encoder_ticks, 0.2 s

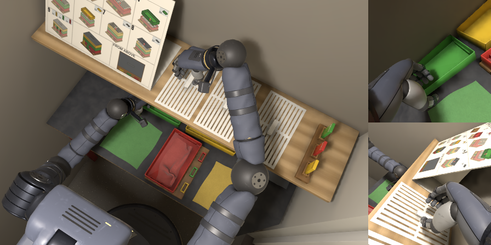R joints 98 7 -63 54 105 -90 -37, 583 44 1224, -2 0 -100, 0 100 0, 33, tips 15 23 124, 21 71 126, 4 71 125, -12 72 122, -27 74 109. L joints 14 20 -14 105 15 -76 14, 546 219 833, 0 0 -100, -100 9 0, 34, tips 15 -22 124, 21 -72 125, 4 -72 125, -13 -72 122, -28 -74 110. Torso joints 724. Base. Camera 160 -166 2115, 31 16 -94, 51 -86 3
3162,2125,1336,2657,3238,1028,1622,33,15,23,124,21,71,126,4,71,125,-12,72,122,-27,74,109,2203,2271,1891,3244,2218,1178,2202,34,15,-22,124,21,-72,125,4,-72,125,-13,-72,122,-28,-74,110,724,0,0,2048

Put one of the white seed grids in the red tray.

3169,2097,1333,2584,3226,1024,1569,33,15,22,124,21,71,125,4,71,125,-12,72,122,-27,74,109,2203,2271,1892,3245,2218,1178,2202,34,15,-22,124,21,-72,125,4,-72,125,-13,-72,122,-28,-74,109,724,0,0,2048
